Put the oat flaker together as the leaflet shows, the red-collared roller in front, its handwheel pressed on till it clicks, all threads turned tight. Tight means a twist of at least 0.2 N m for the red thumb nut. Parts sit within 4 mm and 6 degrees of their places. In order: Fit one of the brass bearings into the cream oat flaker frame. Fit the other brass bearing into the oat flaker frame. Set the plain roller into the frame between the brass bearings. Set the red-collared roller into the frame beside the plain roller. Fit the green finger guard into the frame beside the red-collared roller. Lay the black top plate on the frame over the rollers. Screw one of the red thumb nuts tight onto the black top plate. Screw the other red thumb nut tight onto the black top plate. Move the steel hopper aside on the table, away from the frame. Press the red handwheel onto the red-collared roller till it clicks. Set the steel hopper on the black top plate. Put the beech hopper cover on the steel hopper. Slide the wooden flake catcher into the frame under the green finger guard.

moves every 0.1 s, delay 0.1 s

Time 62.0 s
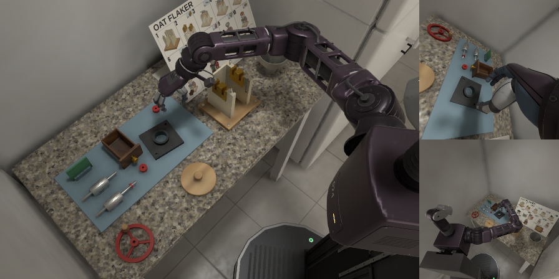C561 R467702381500600500407500464048t513509604i520569605m505569605r492534555l482533550e550661398

B529561530
B528558529
B525552526
B521544522
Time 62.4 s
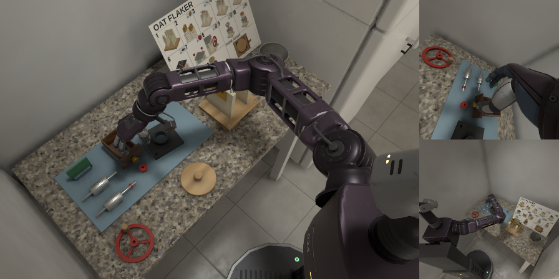C561 R444702347501600500410501456048t513509604i520569605m505569605r492534555l482533550e526661372

B517536518
B513527513
B508516508
hold
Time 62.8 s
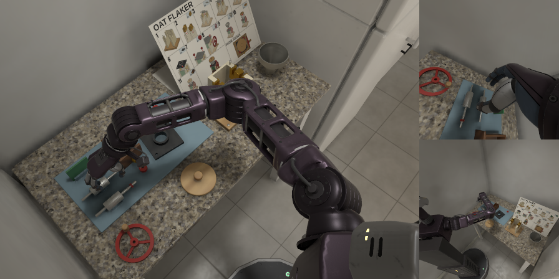C561 R433702327501600500412501452048t513509604i520569605m505569605r492534555l482533550e516661359

hold
hold
hold
hold
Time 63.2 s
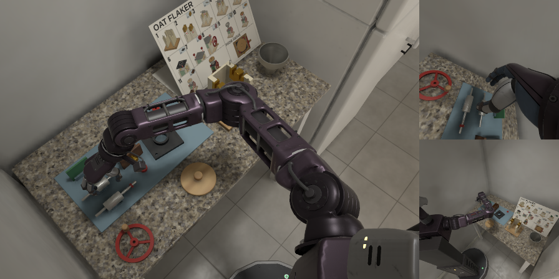C561 R433702328500600500412500452048t513509604i520569605m505569605r492534555l482533550e516661359

hold
hold
hold
R496505503500508500500
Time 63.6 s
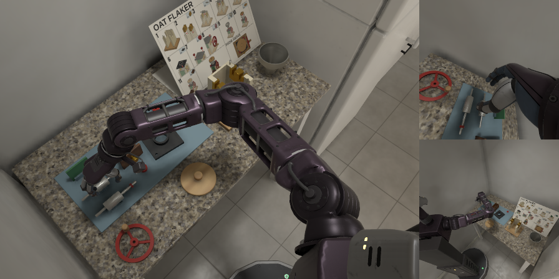C561 R433702327500600500412501452048t513509604i520569605m505569605r492534555l482533550e515661359

R491510507500516500500
R488513508500519500500
R488514509500519501500
R488514508501520501500
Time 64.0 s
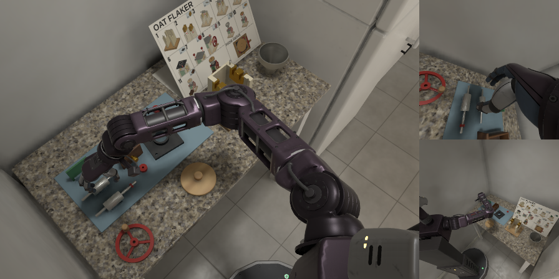C561 R429706330501600500404501471048t513509604i520569605m505569605r492534555l482533550e514664357

R488514509501520500500
R488513508500519500500
R489514508500519500500
R490514508501519501500
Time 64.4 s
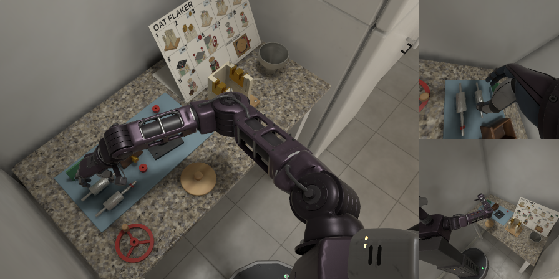C561 R424712334501600499400501499048t513509604i520569605m505569605r492534555l482533550e511668354

R490514508501520501500
R489514508500520500500
R489515508500519500500
R489515507501519500500
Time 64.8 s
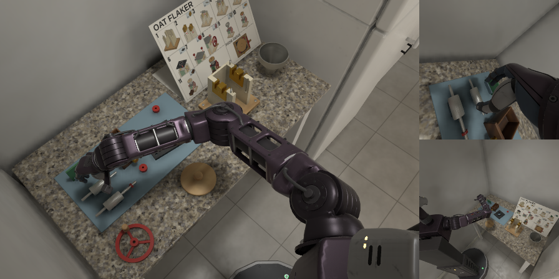C561 R419718338500600499404501527048t513509604i520569605m505569605r492534555l482533550e506672349

R490516507501519500500
R491515507501520501500
R492516506501520501500
R493517505500520500500
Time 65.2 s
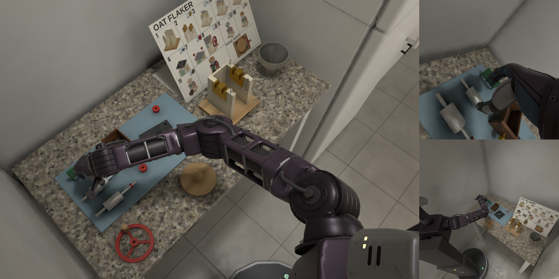C561 R415725341500600500415500552048t513509604i520569605m505569605r492534555l482533550e501676342

R494517504500518500500
R497512502501513500500
R500506500501507501500
hold
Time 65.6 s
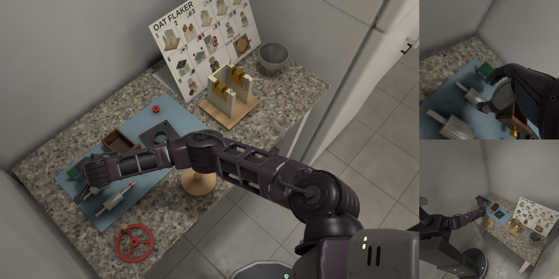C561 R412731343500600500428500570048t513509604i520569605m505569605r492534555l482533550e497678336

R501500499
R501499499500500500500
hold
R501501499
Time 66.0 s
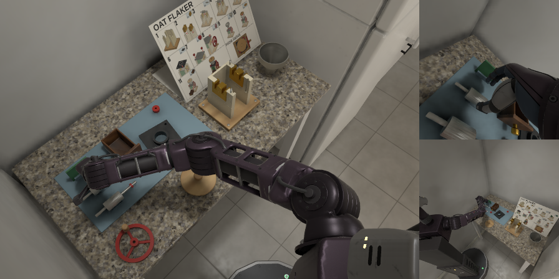C561 R413732343500600500429500571048t513509604i520569605m505569605r492534555l482533550e497679336

R501510499
R501520499
R501525499
R501524498
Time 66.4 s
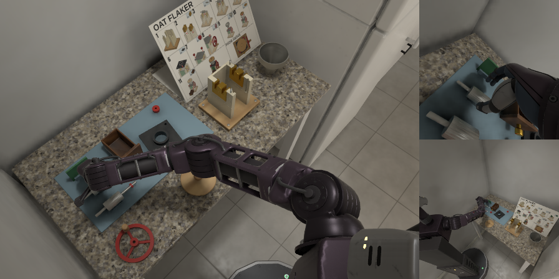C561 R413737343500600500429500571048t513509604i520569605m505569605r492534555l482533550e496681333

R501518499
R501510499
hold
R501500499
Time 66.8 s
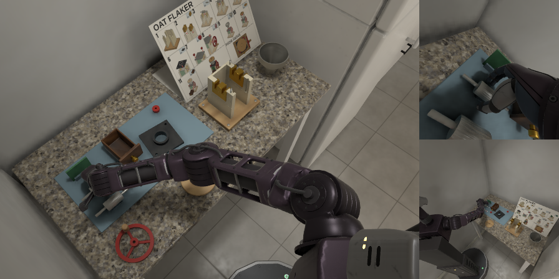C561 R413744343500600500429500571048t513509604i520569605m505569605r492534555l482533550e495683331

hold
Rt500505500i500495500m500495500
hold
R501499499t500505500i500495500
Rt500504500i500495500m500496500
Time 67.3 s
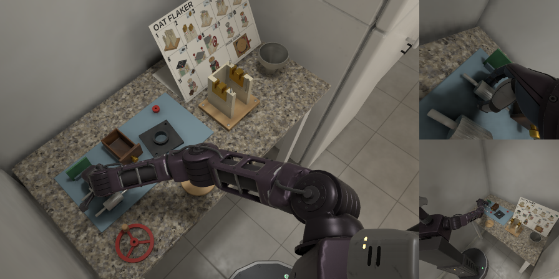C561 R413744343500600500429500571040t513513605i520565605m505565605r492534555l482533550e495683330

Rt500504500i500495500m500496500
Rt500504500i500495500m500496500
Rt500504500i500496500m500496500
Rt500504500i500496500m501496500
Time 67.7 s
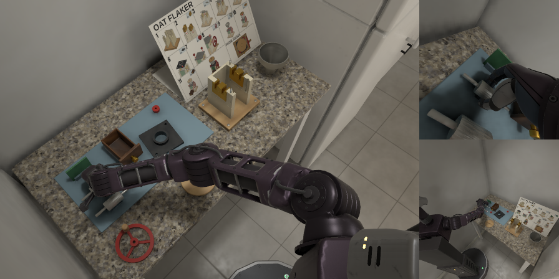C561 R413744343500600500429500571030t513517605i520559605m505561605r492534555l482533550e495683330

Rt500504500i500495500m501496500
Rt500499500i500501500m500496500
Rt500508498i499497499m500497499
Rt501517496i499493498m499494498r500500498l500500498
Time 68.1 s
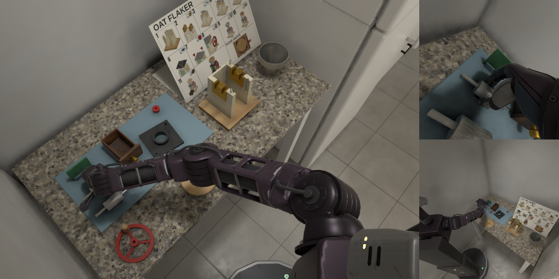C561 R413744343500600500429500571028t513518605i520558605m505558605r492534555l482533550e495683330

Rt502524492i498489497m499491496
Rt502522493r500500497l501500498
Rt502522493i499488497m500490496l501500498
Rr500500498
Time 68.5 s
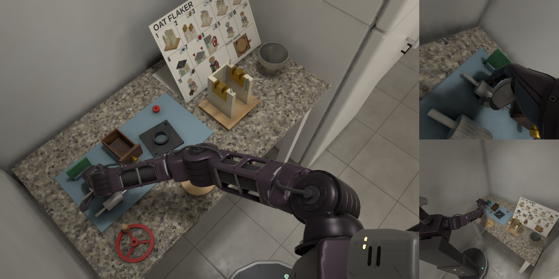C561 R413744343500600500429500571024t513521604i519558605m505557605r492533553l483533548e495683330

Rr500500498l500500498
hold
Rr500500498l500500498
hold
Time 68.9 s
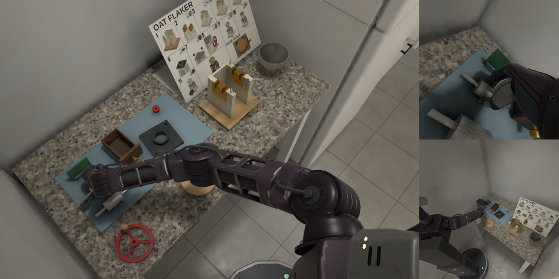C561 R413744343500600500429500571024t513521604i521557605m505557605r492533549l482533544e495683330

Rr500500498l500501499
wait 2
R501493499r499501499l500501499
R501485499e501493509
R500473500
R501465500
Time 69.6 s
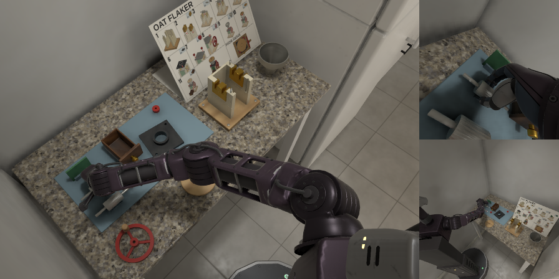C561 R412741343500600500429500571024t513521604i521557605m505557605r491534548l482534543e496680333

R501471499r500501499l500501499
R501480499500499500500
R501477504502494503500
R502467508504489507500
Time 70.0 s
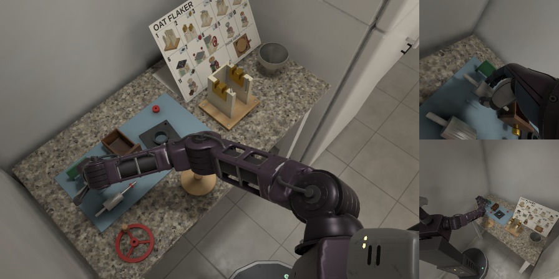C561 R412731343500600500428500570024t513521604i521557605m505557605r491535547l482535543e498677338

R503462515505487509500
R503463519505486508500
R503465523505486508500
R502469523504487508500
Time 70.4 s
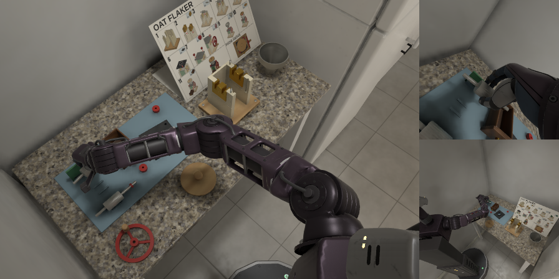C561 R413716350487599506417486554024t513521604i521557605m505557605r491535547l482535542e506672349

R502480515503492505500
hold
R501497499500499501500t503522493m499489496r500501500
hold
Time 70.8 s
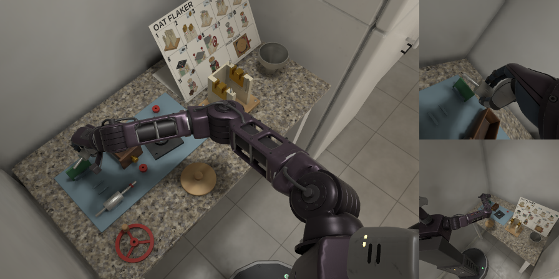C561 R413710356481598508413479546024t513520604i521557605m505557605r491535547l482535542e509670352

hold
B500500499
B501498492
B502495479
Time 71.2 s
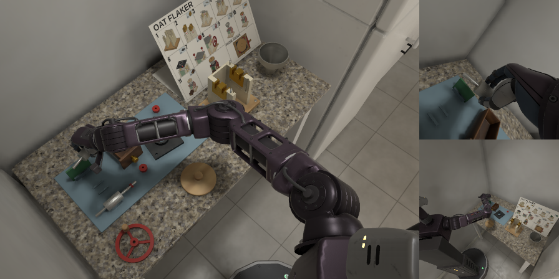C561 R413710356480598508413479545024t513520604i521557605m505557605r492536547l482535542e510670353

B503491464
B504488450
B505486438
B506484430
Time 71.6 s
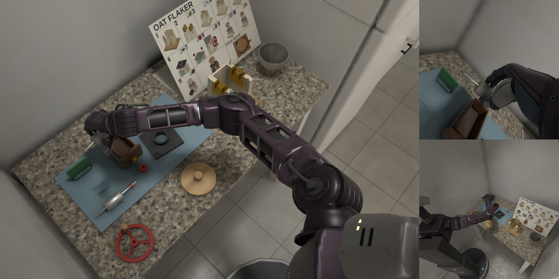C561 R424710377481598510419479555024t514520604i521557605m505557605r492536547l482535542e523670364

B506482426
B506482424
R501498498 B505483426
Rt501522493m500490496 B505484431
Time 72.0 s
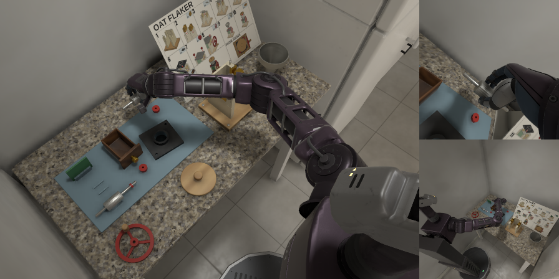C561 R452710411484598513433479571024t514520604i521557605m505557605r492536547l482535542e546670377

B505486440
B504489452
B503492466
B502496481
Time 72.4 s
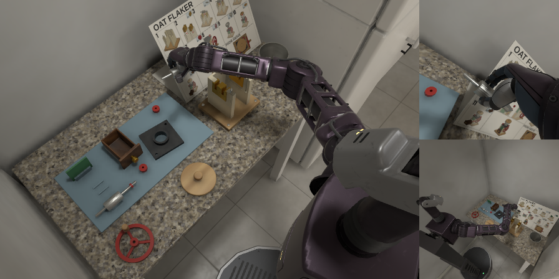C561 R478710433486598516445479581024t513520604i520557605m505557605r492536547l482535542e563670384

hold
hold
hold
hold
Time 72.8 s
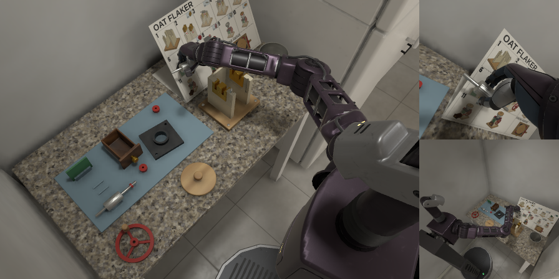C561 R481710435487598516447479582024t513520604i520557605m505557605r492536547l482535542e564670384

hold
R517488494502497501500
R532478489504494502500
R542474486504493502500
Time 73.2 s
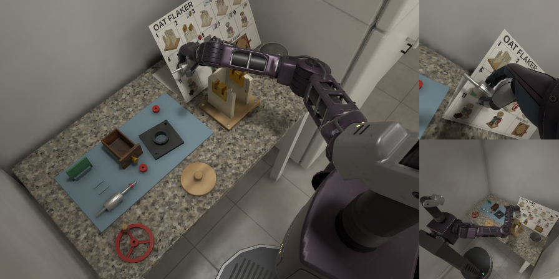C561 R485708434485597517445477580024t513520604i521557605m505557605r492536547l482535542e572667385

R544477486504493502500
R544482486504493502500
R544488486504493502500
R540503487504493502500
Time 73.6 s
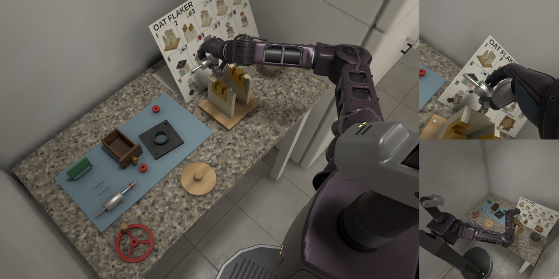C561 R503700429480596522438470573024t513520604i521557605m505557605r492536547l482535542e593653384

R533517488504493502500
R519520492502494501500
R508514495
R501507498
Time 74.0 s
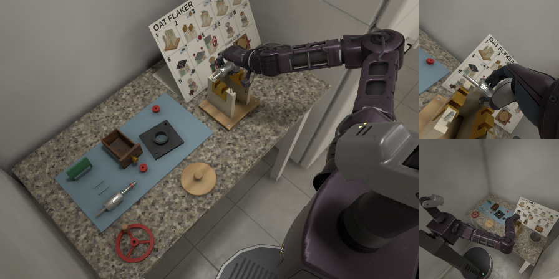C561 R514706425476594524433466566024t513520604i520557605m505557605r492536547l482535542e600646383

hold
hold
hold
hold
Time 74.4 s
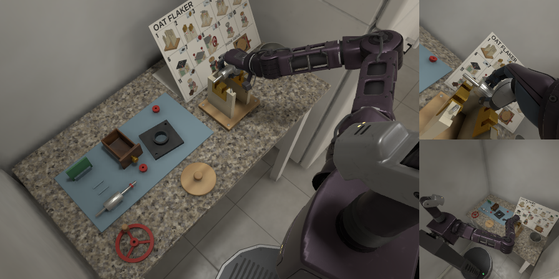C561 R514707425476594524433466566024t513520604i521557605m505557605r492536547l482535542e599646383

hold
hold
R499498499
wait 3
R500501498502501499500
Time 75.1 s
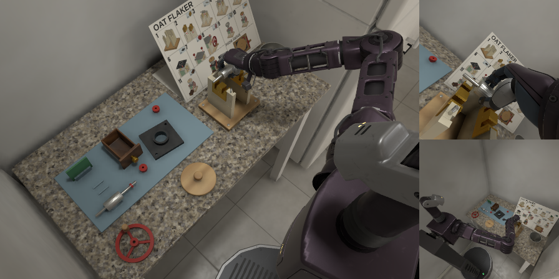C561 R513707425476594524433466566024t513520604i521557605m505557605r492536547l482535542e599646383

R500503498503503498500
R500505498
R500505499
R500506499501500500500
